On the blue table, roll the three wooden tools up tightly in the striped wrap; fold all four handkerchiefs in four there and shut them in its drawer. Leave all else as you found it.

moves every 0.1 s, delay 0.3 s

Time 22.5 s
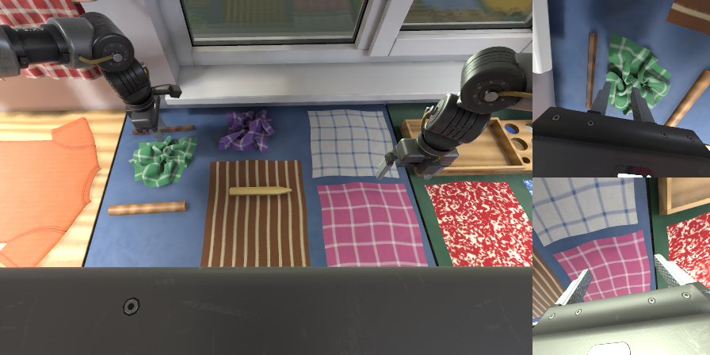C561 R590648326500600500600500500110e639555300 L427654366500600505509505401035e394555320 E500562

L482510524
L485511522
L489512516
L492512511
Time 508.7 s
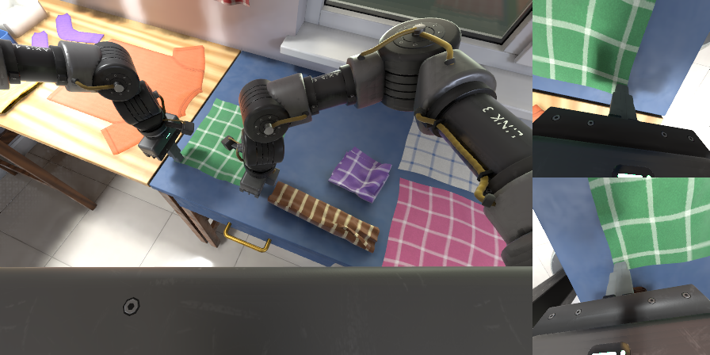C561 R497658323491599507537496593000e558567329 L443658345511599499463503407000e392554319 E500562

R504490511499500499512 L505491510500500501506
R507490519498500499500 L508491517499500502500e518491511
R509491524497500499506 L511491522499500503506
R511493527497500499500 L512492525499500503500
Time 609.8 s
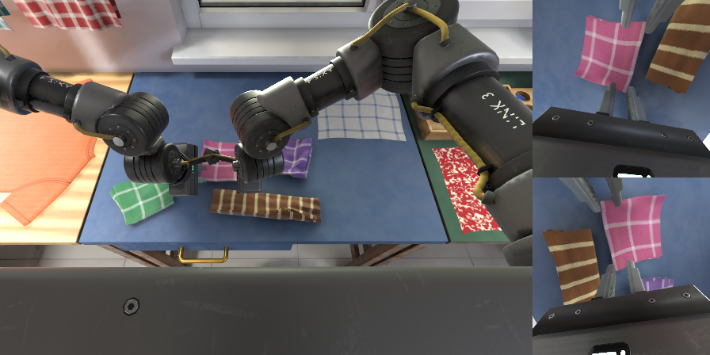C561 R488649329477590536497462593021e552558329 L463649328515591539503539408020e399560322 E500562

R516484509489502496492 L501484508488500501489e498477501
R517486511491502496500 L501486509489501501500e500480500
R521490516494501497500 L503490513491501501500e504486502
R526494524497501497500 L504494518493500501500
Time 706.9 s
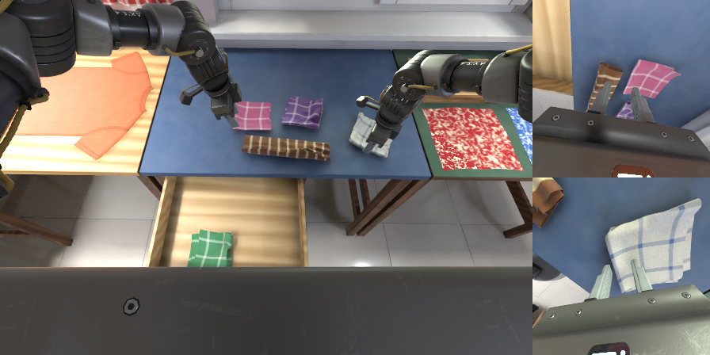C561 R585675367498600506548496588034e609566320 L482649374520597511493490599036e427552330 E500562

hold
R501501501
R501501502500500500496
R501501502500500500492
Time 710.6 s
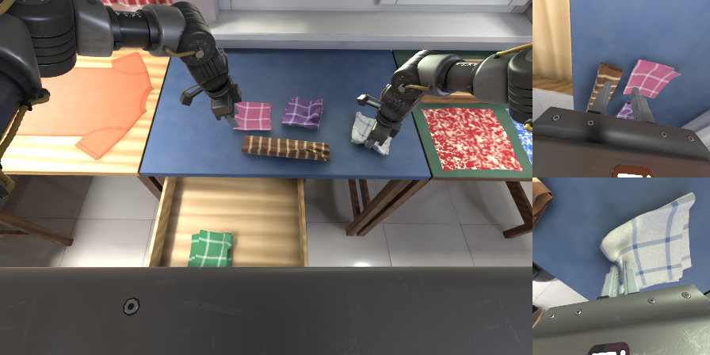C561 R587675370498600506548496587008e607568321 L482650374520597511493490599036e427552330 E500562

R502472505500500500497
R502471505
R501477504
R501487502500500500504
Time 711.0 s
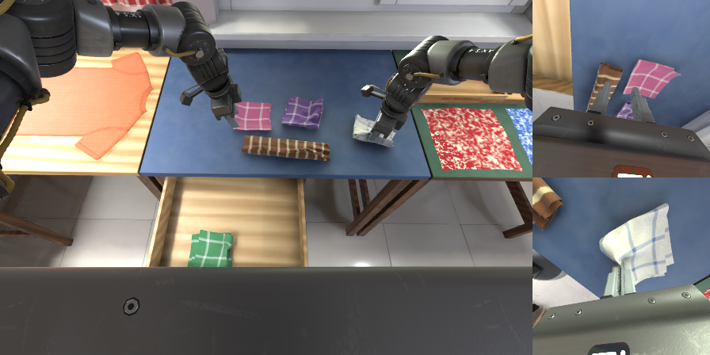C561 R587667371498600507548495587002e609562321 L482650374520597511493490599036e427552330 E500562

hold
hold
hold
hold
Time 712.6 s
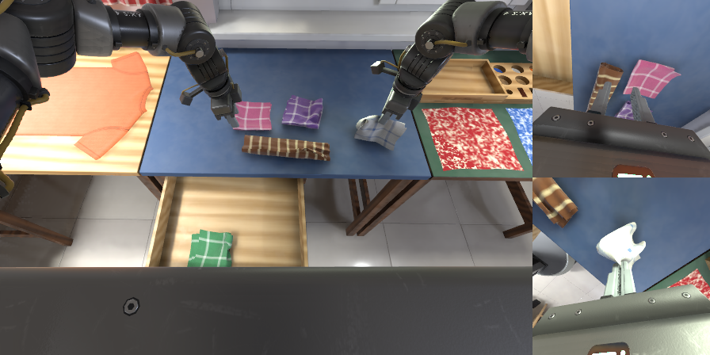C561 R588648372498600507547495588002e613549320 L482650374520597511493490599036e427552330 E500562

R490491467500494500500
R487492458500493500500
R483494455499492500500e518493488
R481496457499492501500e512494491
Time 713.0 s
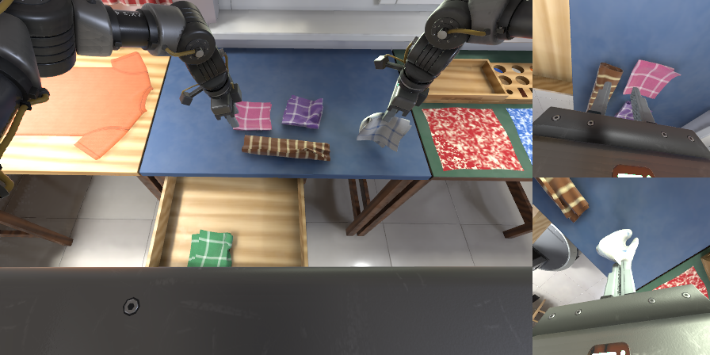C561 R587642367498600507542495591002e617544317 L482650374520597511493490599036e427552330 E500562

R478499462499493501500e505496496 L500500500
R475501466500493500500e498497501
R471502469500492500500e491501506
R467503470500492500500e488503509
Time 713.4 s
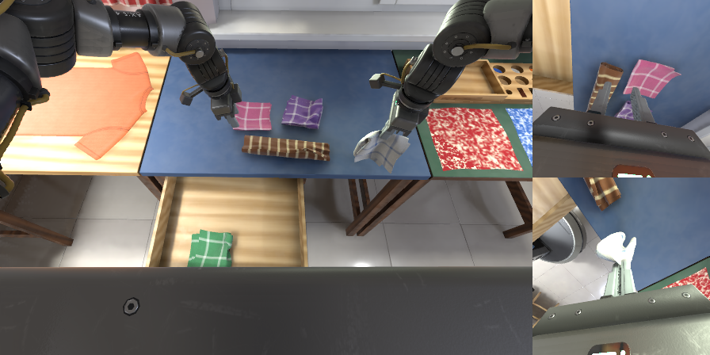C561 R580640350497600506533495594002e624541313 L482650374520597511493490599036e427552330 E500562

R464504472500493500500e481504513
R462504474500493500500
R462506477500493500500
R462506480500494500500
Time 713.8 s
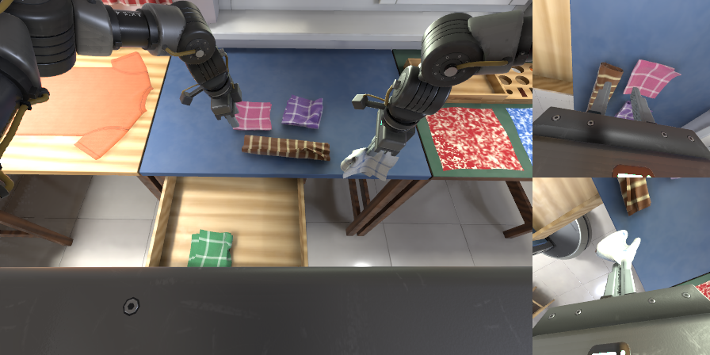C561 R568641338496600506523495597002e621542315 L482650374520597511493490599036e427552330 E500562

R463506484500495500500
R462507486500495500500
R460509487501495501500e461507515
R460510488501495501500
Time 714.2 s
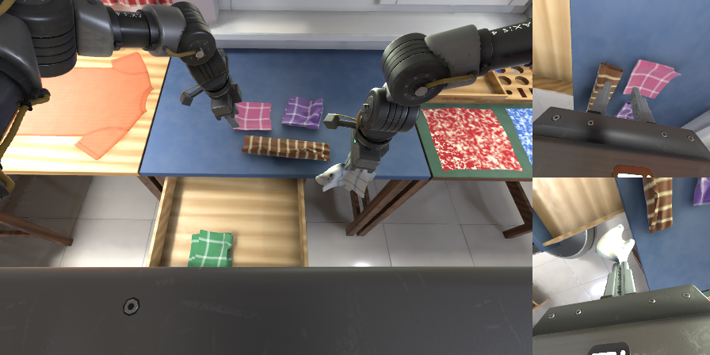C561 R553643329496600506514494599002e611544321 L482650374520597511493490599036e427552330 E500562

R461511489501496500500
R461511491500496500500
R463513493500497500500
R465514494501497500500
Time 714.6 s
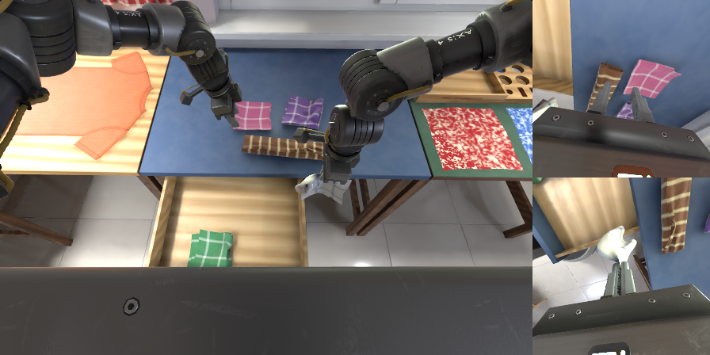C561 R538647324495600507508494599002e595547327 L482649374520597511493490599036e427552330 E500562

R466517496
R466519497501498500500
R467522498
R469523497501499500500e467519498
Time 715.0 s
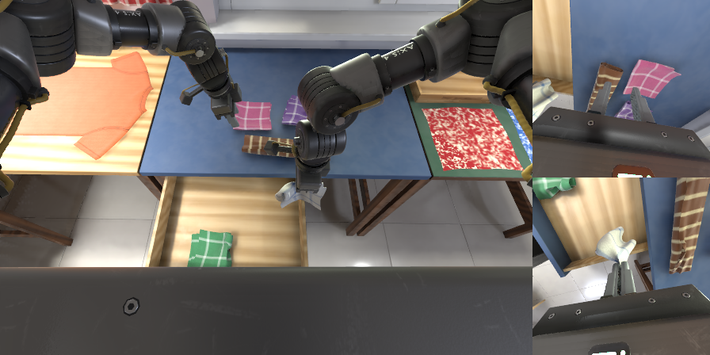C561 R523652322495600507504493600002e580552330 L482649374520597511493490599036e427552330 E500562

R475521498e473516497
R480516499502499501500e479512497
R489509499
hold
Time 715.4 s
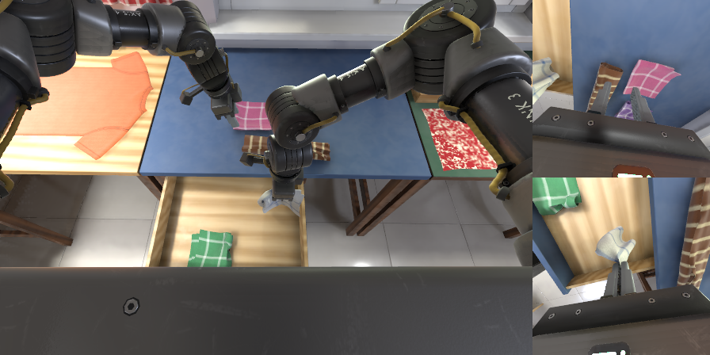C561 R511661321495600508502492600002e566560330 L482649374520597511493490599036e427552330 E500562

R500500500
hold
hold
hold
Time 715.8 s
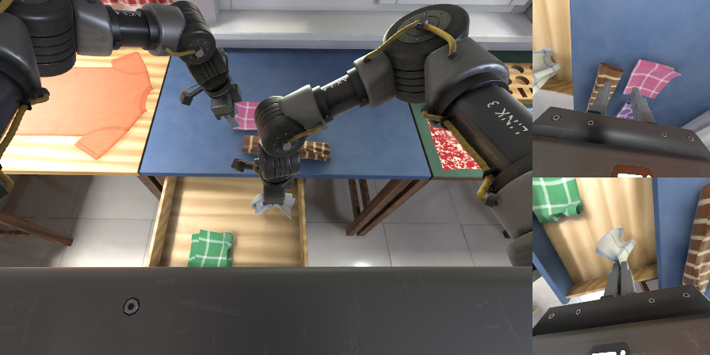C561 R507664320495599509501491600002e560564329 L482649374520597511493490599036e427552330 E500562

hold
hold
hold
hold
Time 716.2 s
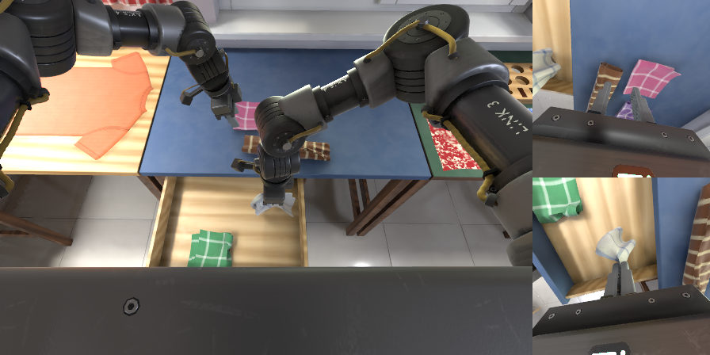C561 R506664320494599509501491600002e560564329 L482649374520597511493490599036e427552330 E500562

hold
hold
hold
hold
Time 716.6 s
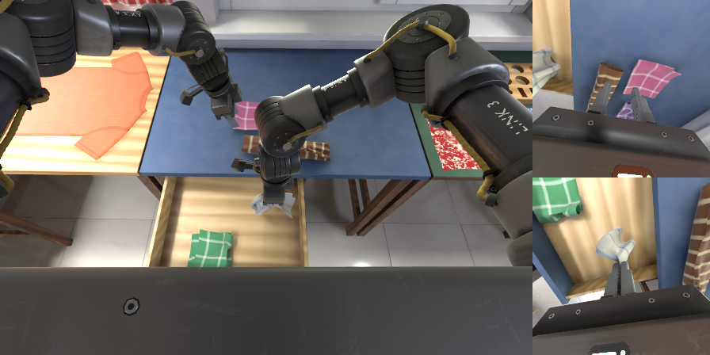C561 R506664320494599509501491600002e560564329 L482649374520597511493490599036e427552330 E500562

hold
hold
hold
hold
hold
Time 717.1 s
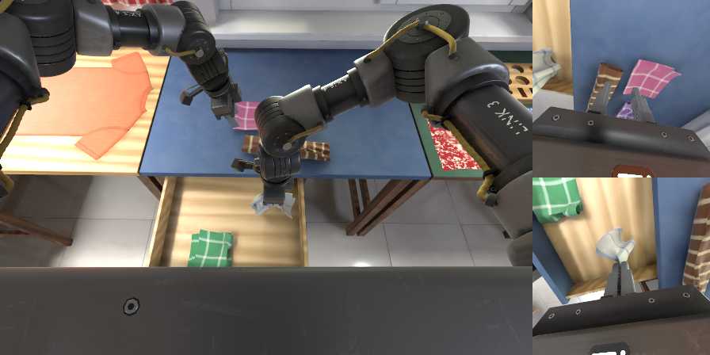C561 R506664320494599509501491600002e560564329 L482649374520597511493490599036e427552330 E500562

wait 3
R499508501502500499500
R498515502505500499500
R497520503508500498500
R497519503509500499500
R497517502508500499500
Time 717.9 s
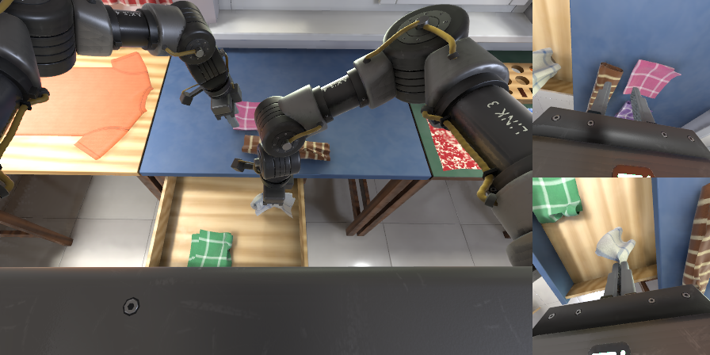C561 R506665321495599510501490600002e560564329 L482649374520597511493490599036e427552330 E500562

R498514500508500500500
R498512498507500500500
R499510496506500500500
R499509494504500500500
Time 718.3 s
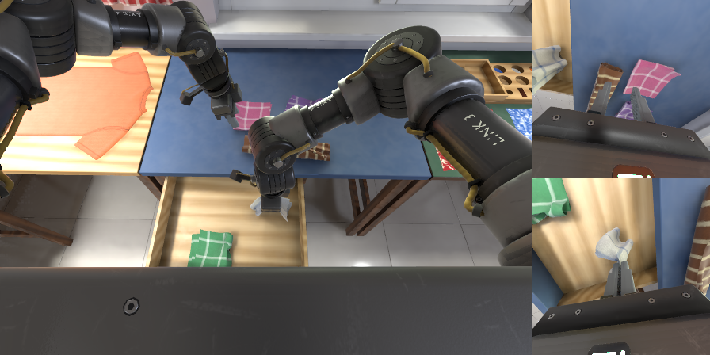C561 R505673322497598520501480598002e555571327 L482649374520597511493490599036e427552330 E500562

R500508491e498514495
R501508487501500500500e501518494
R501508485501500500500e501518494
R500509484e497515494
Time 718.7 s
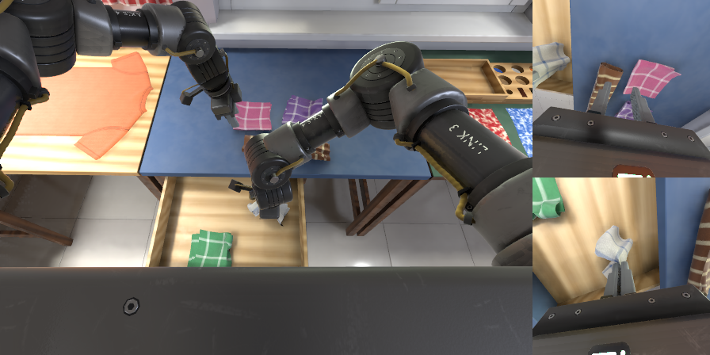C561 R505677320497596528501472596002e552575326 L482649374520597511493490599036e427552330 E500562

R499509483500500500500e494512494
R500509481499500500500e494511494
R500509481498500500500
R500511480497500500500
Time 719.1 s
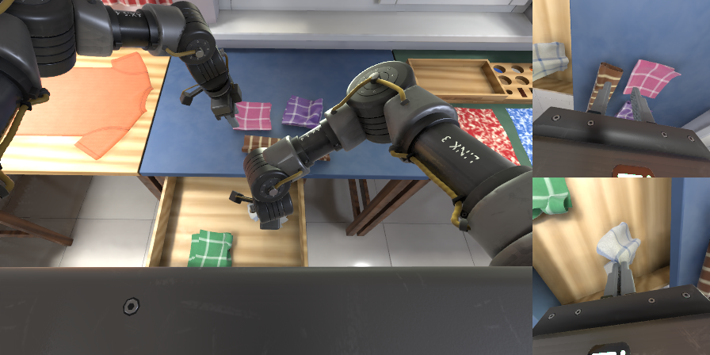C561 R505681315497596529501471596002e551582323 L482650374520597511493490599036e427552330 E500562

R500512479497500500500
R501512480496500500500
R500510483496500500500
R500506490
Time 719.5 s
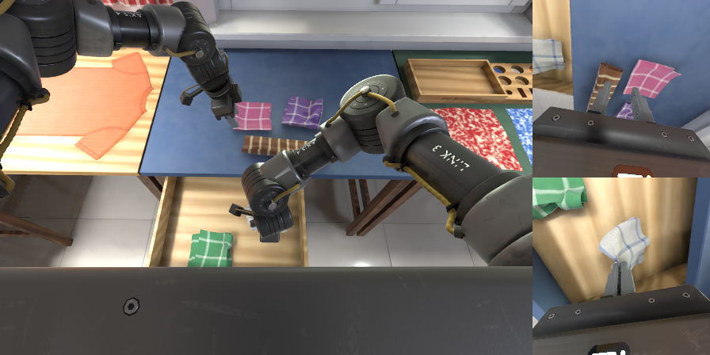C561 R505685308497596527501473596002e550587321 L482650374520597511493490599036e427552330 E500562

hold
hold
hold
hold
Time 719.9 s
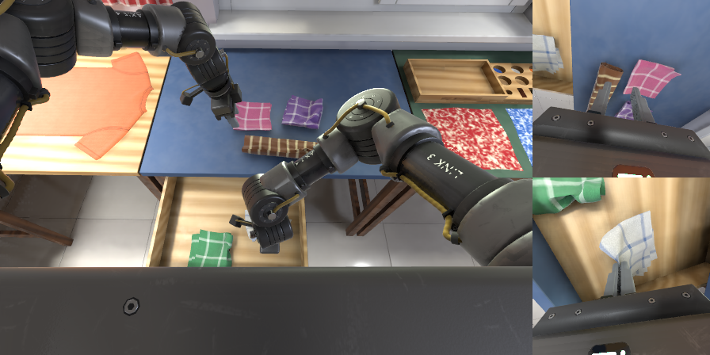C561 R505689301497597522501478597002e549591319 L482650374520597511493490599036e427552330 E500562

R500504494499500500500
R500508488497500500500e503511495
R501511482496500500500e507519491
R501512481496500500500e507519491
R500512482496500500500e504516492
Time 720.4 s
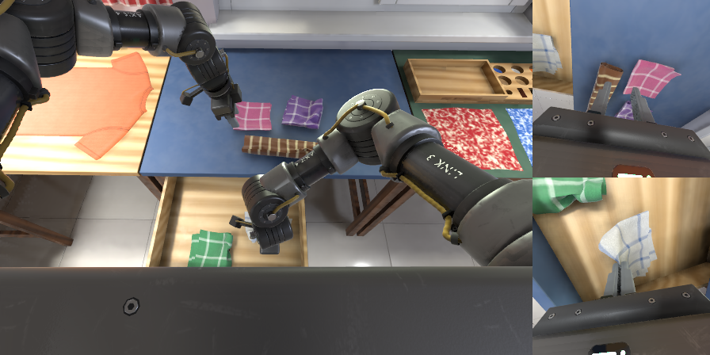C561 R505689300497597522501478598002e550591319 L482650374520597511493490599036e427552330 E500562

R500511484496500500500e501512493
R500511484496500500500e501510494
R500511485497500500500
R500511485497500501500
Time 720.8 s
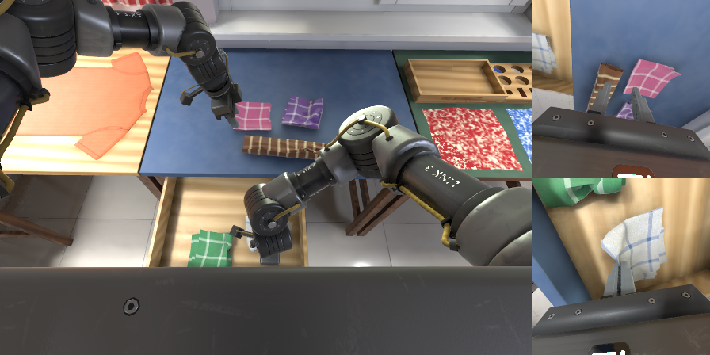C561 R505694293497599517501483599002e551598316 L482650374520597511493490599036e427552330 E500562

R500511486497500501500
R501510489497500500500
R500508490
R500504494499500500500
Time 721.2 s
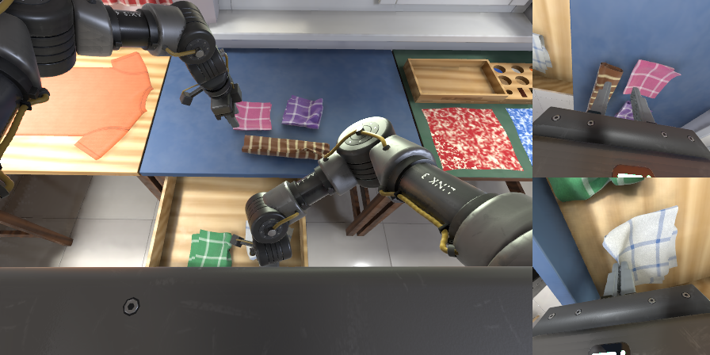C561 R505698287497599512502488599002e552602313 L482650374520597511493490599036e427552330 E500562

R500502497499500500500
hold
hold
R500501500499500500510
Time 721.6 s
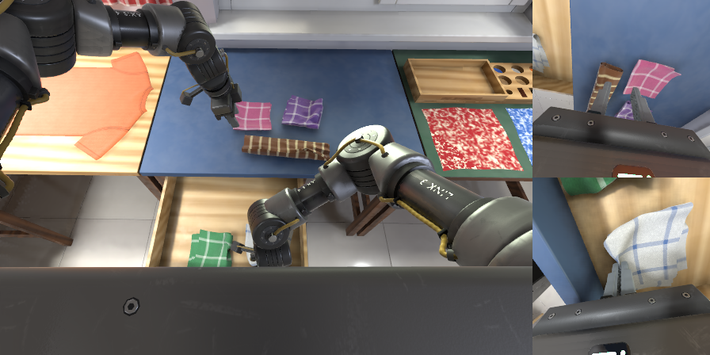C561 R505701283496599509502491600002e552605311 L482650374520597511493490599036e427552330 E500562

hold
R501501499498500500500
R500500498497500500508
R500499499497500500500
